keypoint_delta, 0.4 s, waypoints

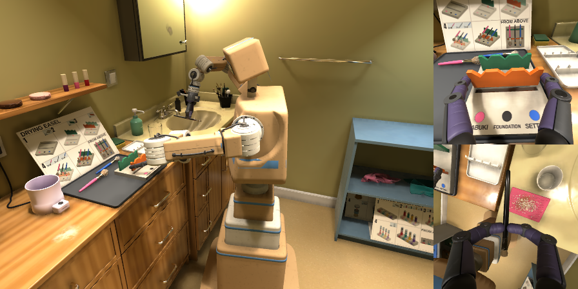R -160 492 1448, -22 95 -22, 13 25 96, 3, tips 0 -10 130, 0 10 130. L -343 580 1140, -88 31 35, 37 1 93, 126, tips 0 71 146, 0 -72 147. Base. Camera 640, 0 41 91, 100 1 0

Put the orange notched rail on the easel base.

R500500500501501505500499496t500507495i500487491 L505512498494497488504497514t500489503i500517505 B500500500
